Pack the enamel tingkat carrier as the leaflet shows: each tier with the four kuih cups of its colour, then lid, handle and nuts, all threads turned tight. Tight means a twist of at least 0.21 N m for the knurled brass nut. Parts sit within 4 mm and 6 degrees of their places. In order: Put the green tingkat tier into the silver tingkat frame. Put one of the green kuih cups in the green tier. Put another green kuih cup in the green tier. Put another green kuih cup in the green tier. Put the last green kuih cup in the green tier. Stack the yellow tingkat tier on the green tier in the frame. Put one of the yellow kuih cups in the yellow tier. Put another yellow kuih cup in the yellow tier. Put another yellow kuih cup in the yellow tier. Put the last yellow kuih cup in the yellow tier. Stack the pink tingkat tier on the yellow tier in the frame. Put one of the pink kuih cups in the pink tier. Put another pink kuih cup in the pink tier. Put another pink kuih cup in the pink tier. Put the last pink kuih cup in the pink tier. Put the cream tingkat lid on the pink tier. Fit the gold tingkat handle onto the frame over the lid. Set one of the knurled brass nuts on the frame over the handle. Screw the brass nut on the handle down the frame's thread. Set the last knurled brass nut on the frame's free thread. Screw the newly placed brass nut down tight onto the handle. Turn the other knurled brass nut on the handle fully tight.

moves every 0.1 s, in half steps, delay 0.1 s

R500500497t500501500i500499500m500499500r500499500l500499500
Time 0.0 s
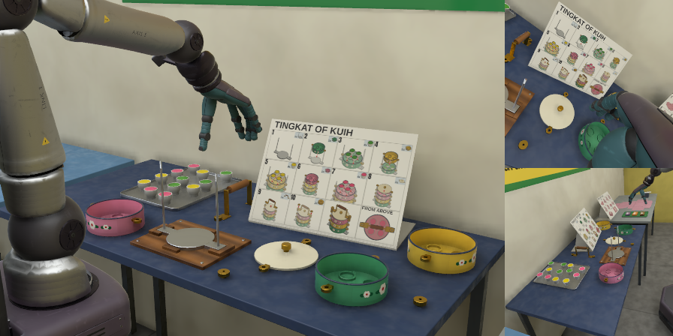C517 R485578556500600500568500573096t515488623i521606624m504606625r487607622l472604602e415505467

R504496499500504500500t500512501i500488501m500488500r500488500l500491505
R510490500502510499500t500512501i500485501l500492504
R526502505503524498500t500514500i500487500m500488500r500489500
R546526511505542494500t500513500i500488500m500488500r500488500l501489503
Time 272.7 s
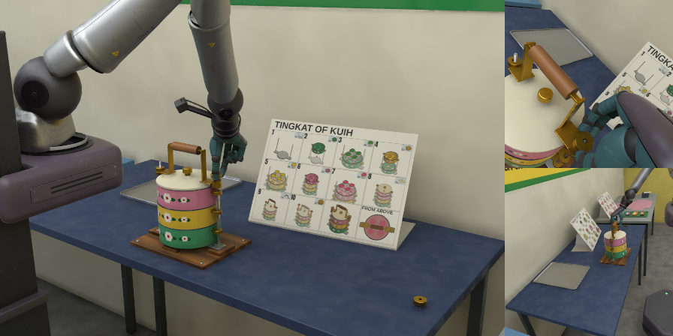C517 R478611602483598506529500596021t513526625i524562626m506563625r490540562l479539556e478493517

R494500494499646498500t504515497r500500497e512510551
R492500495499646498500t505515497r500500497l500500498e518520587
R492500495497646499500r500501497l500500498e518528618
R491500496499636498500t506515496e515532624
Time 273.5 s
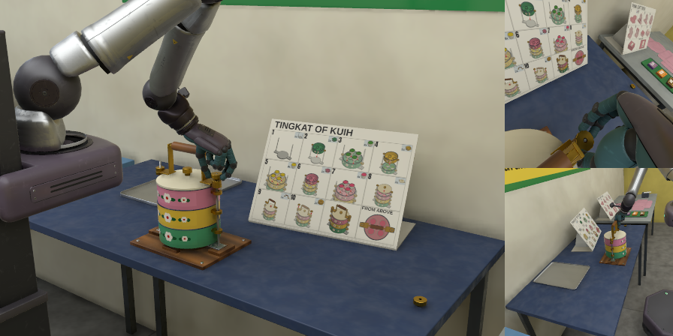C517 R478611602503598517599500483020t514528624i524563626m506563625r490541557l479540552e480498540

R498498501500508500500i498491498r500502499l500501499
hold
hold
R498498501500498500500t503510498i499493498m500496499
R498498501500492500500t501503499i500498499m500499499
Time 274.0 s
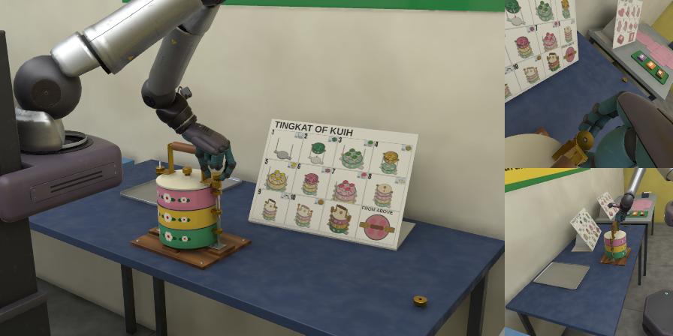C517 R478611602505598517597499477020t515528624i524564626m506563625r490543556l478542551e480499543

R498498501500478500500t500499500i500501500m500501500r500499500
R500500500500456500500t500497500i500503500m500503500
R503500501501422502500t500496500i500504500m500504500e497478427
R504500500501388502500
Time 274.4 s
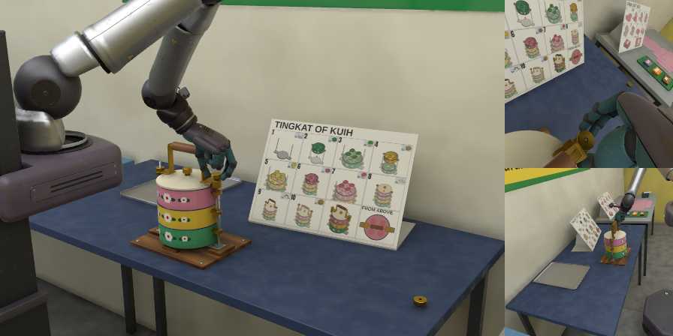C517 R478611602503599517599499487024t514526624i524566626m506566625r490542556l478542551e480498541

R503498498503366501500t500499500e490474372
R502496499502354499500i499502499r500498503l501498502
R501498497502350499500l501497503
R502498499502348499500r500500502
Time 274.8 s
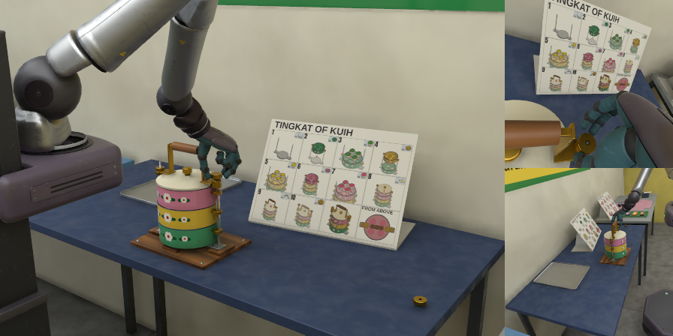C517 R478611603491598515586500551030t514524624i524569626m506568625r490541557l478541551e478493525

R501498497502350499500r500500502
R502498496502352499500l500501501e514520496
R503500493500368500500t500502499r500500502
R502500496500392500500t500503499
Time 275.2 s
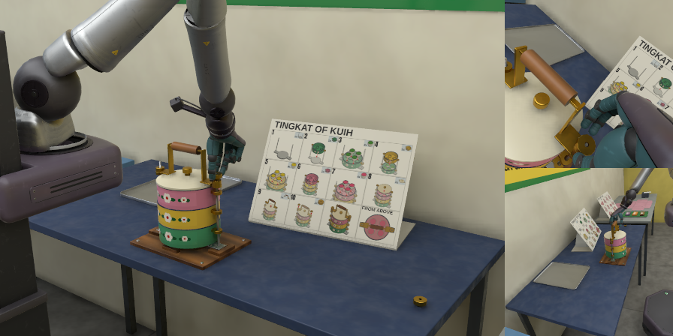C517 R477611603483599504519499598032t515523625i523570625m506568625r490540560l479539554e477493518

R501500497501430502500l500500501
R499498498501462502500t500502500l500500501
hold
R499498498t500500501
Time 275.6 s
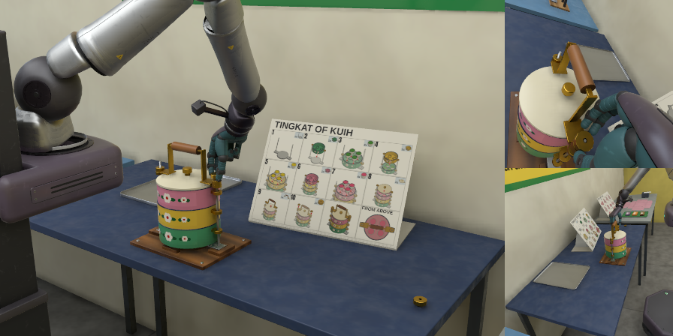C517 R478611602483598496471499596029t515525624i523570625m506568625r490541561l478539555e481497521

hold
Rt500499500
R499498498499502498500t500506500i500495500m500496500r500500505l501500504
R499498498497506499500
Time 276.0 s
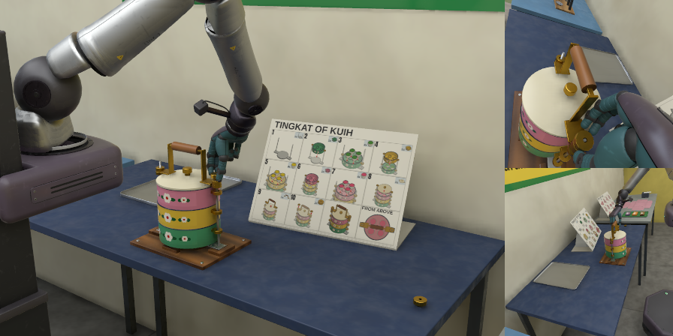C517 R478611602483598496469499595029t515525625i523570625m506568625r490541561l478539556e481497521

R499498498497508499500t500502500i500495500m500496500
R499498498499512498500t500499499i500495500m500496500
R499500498499520498500t500504499i500499500m500499500
R498500497500532500500t501510498i500498499m500499499r500500499l500500499
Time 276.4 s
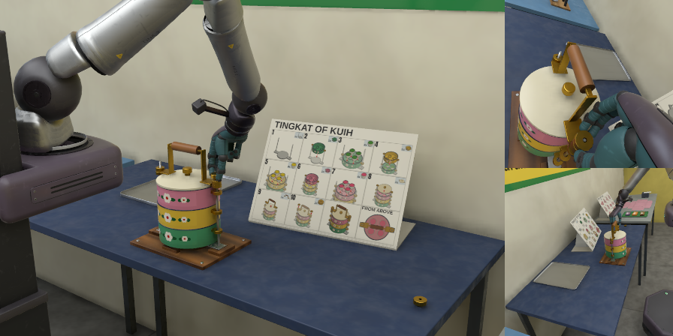C517 R478611602483598495474500596023t515526625i524565626m507564625r490541566l479539559e480496522

R498500497500560500500t501514497i499497498m500497498r500500497l500500497
R498498497500594500500t502514497i499495499m499495498
R496498498500622500500i499495499r500500497l501500497
R495498496500638500500t503513497r500500497
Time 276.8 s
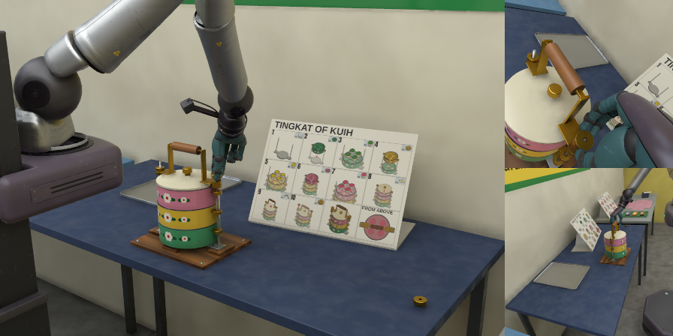C517 R478611602482598501510501600021t514528625i523565625m506564625r490541563l479540557e478494519

R495498496500644500500m500497499l501501498e498496520
R494498494499646498500r500500497l500500498
R494500494499648498500e515516587
R493500497499648498500t505514497r500501497l500500498e516526614
